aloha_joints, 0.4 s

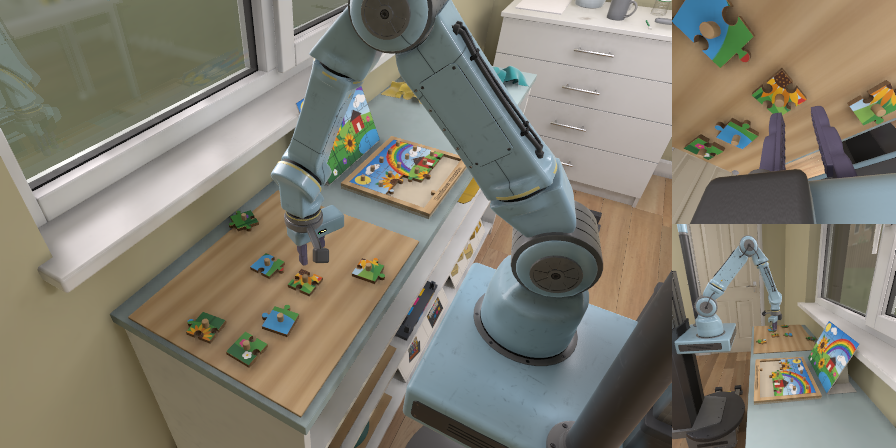R joints -13 34 -5 126 2 24 20, 464 59 873, 0 0 -100, -43 -90 0, 26. Torso joints 530. Base. Camera 72 604 1504, 40 -67 -63, -86 -51 0
[-0.220, 0.598, -0.094, 2.191, 0.035, 0.414, 0.349, 0.36, 0.530, 0.000, 0.000, 0.000]

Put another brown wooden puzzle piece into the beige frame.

[-0.262, 0.644, -0.101, 2.177, 0.085, 0.381, 0.425, 0.36, 0.530, 0.000, 0.000, 0.000]
